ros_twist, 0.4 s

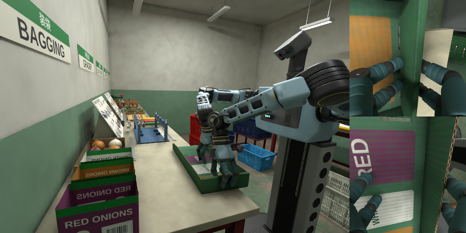R 420 -63 829, -24 1 -97, -97 4 24, 88, tips 19 -55 130, 19 49 131, -19 49 131, -19 -48 131. L 486 135 828, 2 36 -93, 3 93 36, 6, tips 18 10 129, 19 -12 128, -19 -12 128, -19 9 129. Base. Camera 818 548 1158, -31 -93 -19, -95 31 3

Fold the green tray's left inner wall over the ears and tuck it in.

right_twist: {linear: {x: 0.000, y: 0.000, z: 0.000}, angular: {x: 0.00, y: 0.00, z: 0.00}}
right_gripper: {position: 0.073}
right_thumb: {thumb_x: 0.000, thumb_y: 0.000, thumb_z: 0.000}
right_index: {index_x: 0.000, index_y: 0.000, index_z: 0.000}
right_middle: {middle_x: 0.000, middle_y: 0.000, middle_z: 0.000}
right_ring: {ring_x: 0.000, ring_y: 0.000, ring_z: 0.000}
left_twist: {linear: {x: -0.001, y: -0.001, z: -0.010}, angular: {x: 0.03, y: 0.00, z: 0.00}}
left_gripper: {position: 0.000}
left_thumb: {thumb_x: 0.000, thumb_y: 0.011, thumb_z: 0.005}
left_index: {index_x: 0.000, index_y: -0.019, index_z: 0.008}
left_middle: {middle_x: 0.000, middle_y: -0.018, middle_z: 0.007}
left_ring: {ring_x: 0.000, ring_y: 0.016, ring_z: 0.008}
cmd_vel: {linear: {x: 0.000, y: 0.000}, angular: {z: 0.000}}
